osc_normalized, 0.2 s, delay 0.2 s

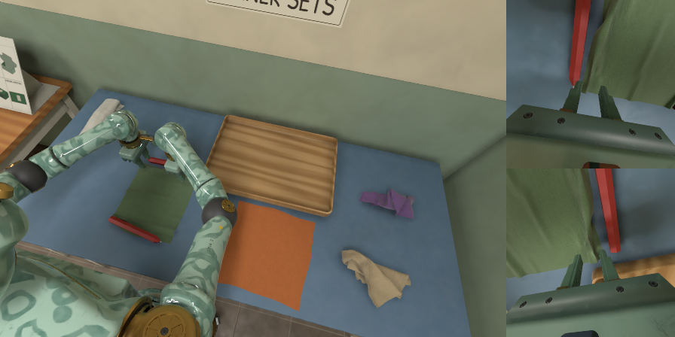R 554 -19 57, 0 -1 -100, 100 0 0, 32. L 563 143 56, 2 -1 -100, -100 0 -2, 32. Base. Camera 136 -342 874, 53 8 -85, 24 -97 5

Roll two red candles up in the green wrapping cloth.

[-0.214, 0.003, 0.061, 0.003, -0.007, 0.000, 0.24, 0.052, -0.026, 0.051, 0.005, -0.001, -0.003, 0.24, 0.000, 0.000, 0.000]
